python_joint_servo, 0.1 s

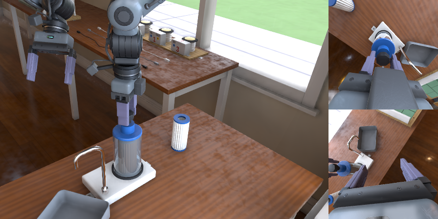R joints 43 69 -108 131 19 -62 -99, 336 -256 1099, 58 -2 -82, -4 -100 0, 94. L joints 78 -4 -125 80 -55 -6 -106, 383 -33 1027, 0 1 -100, 98 -21 0, 45. Torso joints 727. Base. Camera 1053 73 1470, -85 -1 -53, -5 100 6
right.servo_j([0.748, 1.198, -1.883, 2.283, 0.334, -1.082, -1.720])
right.gripper.move(0.094)
left.servo_j([1.356, -0.078, -2.186, 1.395, -0.954, -0.113, -1.846])
left.gripper.move(0.045)
torso.move(0.727)
base.move(0.000, 0.000, 0.000)

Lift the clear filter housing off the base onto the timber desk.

right.servo_j([0.747, 1.197, -1.883, 2.282, 0.336, -1.082, -1.721])
left.servo_j([1.357, -0.078, -2.188, 1.396, -0.952, -0.113, -1.967])
